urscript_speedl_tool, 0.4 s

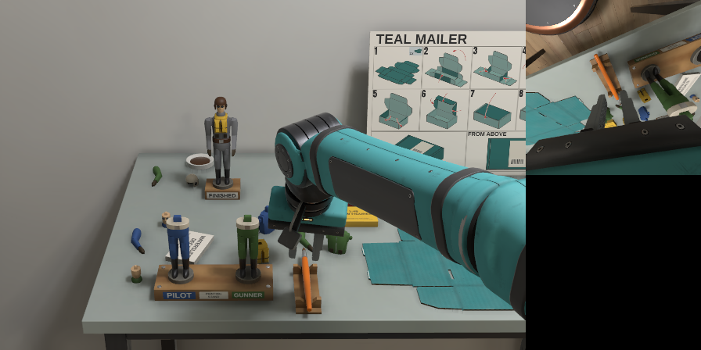R 64 625 942, -1 94 34, -99 -5 12, 25. Base. Camera 718, 0 46 89, 100 0 0

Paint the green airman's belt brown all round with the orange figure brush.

speedl(in_tool([-0.001, -0.010, 0.047, 0.00, -0.06, -0.21]), a=5)
rq_move(197)
set_base([0.000, 0.000, 0.000])
